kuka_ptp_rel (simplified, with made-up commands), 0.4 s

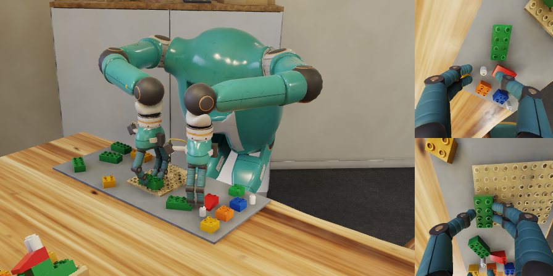R joints 124 23 -81 58 95 -87 -108, 587 62 46, 0 -1 -100, -98 18 0, 26, tips 0 -22 145, 12 22 146, -12 21 146. L joints 114 60 -77 71 -85 89 -124, 636 235 63, 0 0 -100, -94 -33 0, 40, tips 0 29 145, 12 -29 146, -12 -29 146. Torso joints 326. Base. Camera 1433 666 552, -83 -43 -36, -47 88 3

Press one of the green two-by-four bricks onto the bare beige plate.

R: PTP_REL {A1 -0.54, A2 -0.18, A3 -0.13, A4 -0.06, A5 -0.36, A6 0.45, A7 0.00}
R: GRIP(11.6)
R: SET_thumb({thumb_x 0.0, thumb_y 4.1, thumb_z -1.8})
R: SET_index({index_x 0.0, index_y -3.7, index_z -1.2})
R: SET_middle({middle_x 0.0, middle_y -3.7, middle_z -1.2})
L: GRIP(40.8)
